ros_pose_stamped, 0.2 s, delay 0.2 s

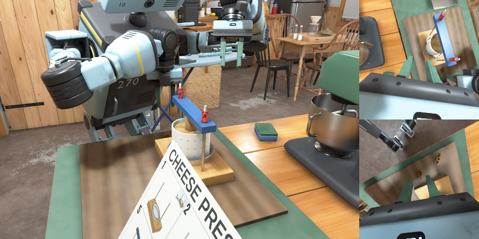R 361 -50 139, -4 6 -100, 55 83 3, 34. L 535 62 288, 35 -36 -86, -73 -68 -1, 34. Base. Camera 1060 -555 476, -71 57 -42, 63 78 0
right_pose: {position: {x: 0.3615, y: -0.0501, z: 0.1389}, orientation: {x: -0.288, y: -0.957, z: -0.023, w: 0.030}}
right_gripper: {position: 0.0344}
left_pose: {position: {x: 0.5349, y: 0.0624, z: 0.2880}, orientation: {x: 0.884, y: -0.387, z: 0.242, w: 0.098}}
left_gripper: {position: 0.0344}
base: {forward: 0.0000, left: 0.0000, turn_left: 0.000}

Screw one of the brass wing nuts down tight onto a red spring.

right_pose: {position: {x: 0.3652, y: -0.0582, z: 0.0788}, orientation: {x: -0.142, y: -0.990, z: 0.004, w: 0.001}}
left_pose: {position: {x: 0.5350, y: 0.0623, z: 0.2883}, orientation: {x: 0.884, y: -0.387, z: 0.243, w: 0.098}}
base: {forward: -0.0001, left: 0.0000, turn_left: 0.000}
